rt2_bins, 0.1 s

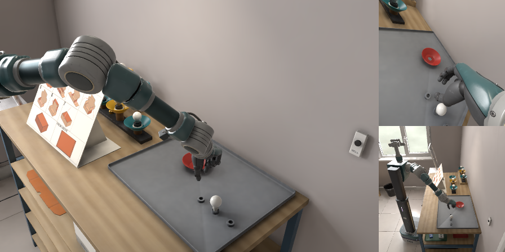R -189 -672 111, 0 0 -100, 68 -74 0, 29, tips 15 25 125, 24 69 125, 6 69 125, -10 40 65, -21 39 59. Base. Camera -915 -238 787, 76 -40 -52, -45 -89 3

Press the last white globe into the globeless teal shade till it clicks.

0 116 126 128 128 128 123 134 128 128 128 128 128 128 128 128 128 128 128 129 128 128 128 128 128 128
